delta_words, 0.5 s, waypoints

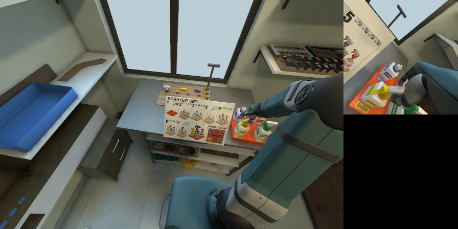R 472 626 455, 18 98 -6, 32 0 95, 17, tips 15 25 124, 15 69 126, 6 44 75. Base. Camera 825, 0 79 61, 100 0 0

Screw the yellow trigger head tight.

R right 0 close 9t500503500i500490500m500500500 B500500500
